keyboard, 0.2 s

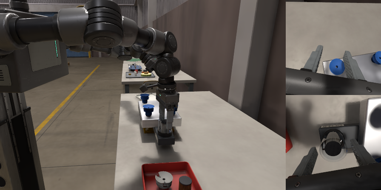R 85 308 673, -1 100 0, -23 0 97, 72. L 124 195 978, 73 66 -20, -27 0 -96, 46. Camera 421, 0 29 96, 100 1 0

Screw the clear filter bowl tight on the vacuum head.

R> a2 r31 s3 i1 l1
